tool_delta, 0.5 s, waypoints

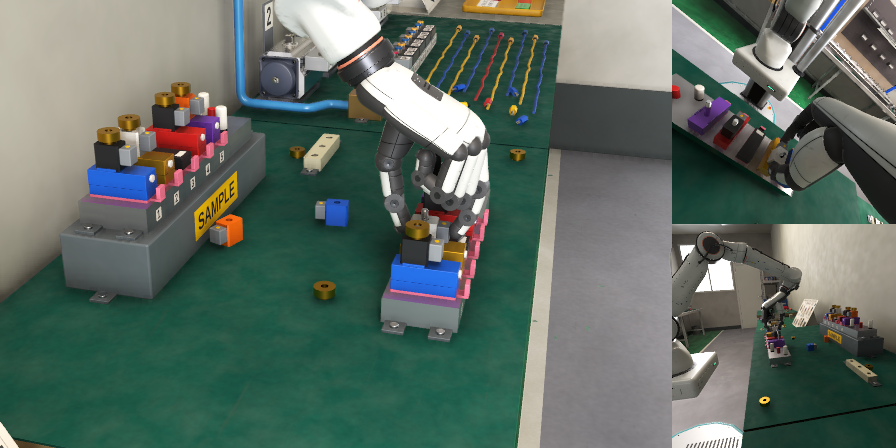R 119 421 937, -1 100 0, 98 1 -21, 25, tips 23 34 177, 22 97 178, 9 64 89, -14 61 79, -31 59 72. Base. Camera 517, 1 41 91, 100 -2 0

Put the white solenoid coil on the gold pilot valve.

R501500503500500500508t499495500i500506500m500499508r500499502l500499502 B500500500
